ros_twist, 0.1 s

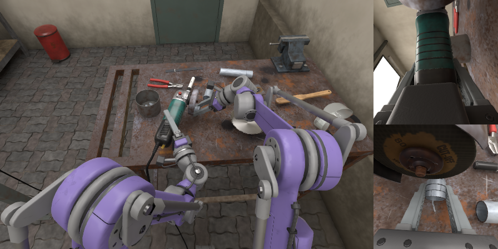R 587 -84 15, 24 66 -72, 94 -34 0, 35. L 480 38 99, 94 35 4, 1 8 -100, 59. Camera 32 -5 665, 59 -4 -80, -7 -100 0

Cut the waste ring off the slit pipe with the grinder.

right_twist: {linear: {x: 0.000, y: 0.000, z: 0.000}, angular: {x: 0.00, y: 0.00, z: 0.00}}
right_gripper: {position: 0.026}
left_twist: {linear: {x: 0.000, y: 0.000, z: 0.000}, angular: {x: 0.00, y: 0.00, z: 0.00}}
left_gripper: {position: 0.050}
